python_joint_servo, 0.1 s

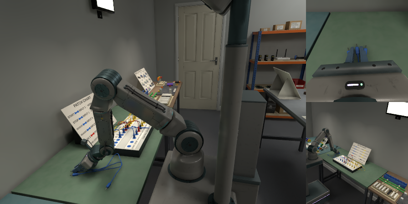R joints -17 47 -19 126 159 50 20, 621 41 21, 79 18 -59, 23 -97 0, 16. Torso joints 522. Base. Camera -12 678 639, 28 -90 -32, -96 -28 -5
arm.servo_j([-0.293, 0.822, -0.333, 2.205, 2.776, 0.864, 0.347])
arm.gripper.move(0.016)
torso.move(0.522)
base.move(0.000, 0.000, 0.000)

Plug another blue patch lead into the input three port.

arm.servo_j([-0.291, 0.837, -0.331, 2.202, 2.780, 0.875, 0.344])
